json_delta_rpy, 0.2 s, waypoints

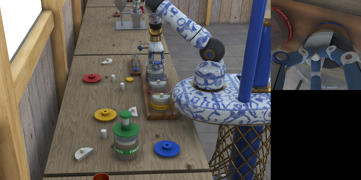R 272 -360 893, 0 22 -97, -31 -93 -21, 11, tips 0 -13 146, 11 6 146, -12 7 146. Base. Camera 472 1508 1749, -4 -88 -47, -100 5 0

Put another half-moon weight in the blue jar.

{"arm": {"position": {"x": 0.4, "y": 1.9, "z": -0.1}, "rotation": {"roll": 5.3, "pitch": 0.0, "yaw": 0.0}, "grip": 0.10, "thumb": {"thumb_x": 0.0, "thumb_y": -1.0, "thumb_z": 0.0}, "index": {"index_x": 1.0, "index_y": 1.0, "index_z": 0.0}, "middle": {"middle_x": -1.0, "middle_y": 1.0, "middle_z": 0.0}}, "base": {"forward": 0.6, "left": 0.4, "turn_left": 0.0}}
